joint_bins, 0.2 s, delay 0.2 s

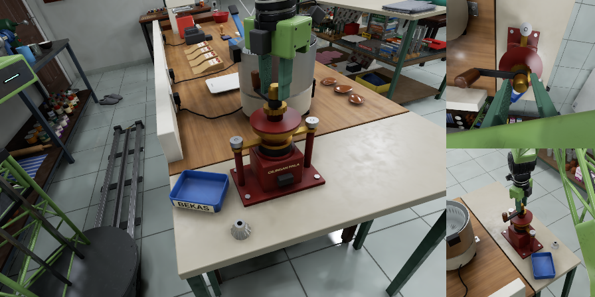R joints 3 48 104 0 29 140, 862 -47 238, 0 0 -100, 59 -81 0, 36. Torso joints 875. Base. Camera 788 -480 461, -8 78 -62, 99 0 -13

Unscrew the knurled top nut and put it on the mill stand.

128 128 128 128 128 148 47 128 128 128 128
